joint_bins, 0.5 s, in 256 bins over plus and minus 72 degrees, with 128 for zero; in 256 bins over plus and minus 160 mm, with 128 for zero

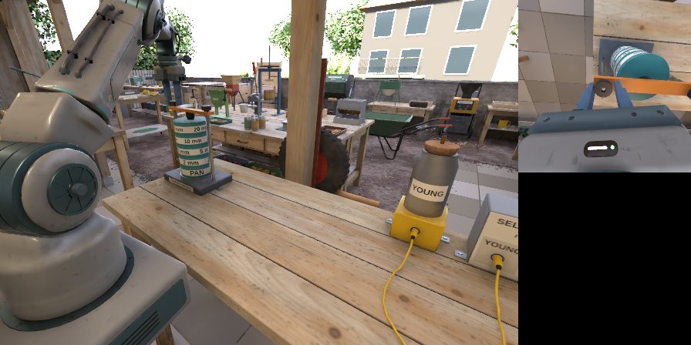R joints -20 46 29 52 -20 86 -139, 600 347 297, 0 0 -100, 2 -100 0, 36. Torso joints 582. Base. Camera -32 -388 408, 79 46 -40, 50 -86 -1

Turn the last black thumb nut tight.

121 126 110 128 141 126 218 0 128 128 128 128
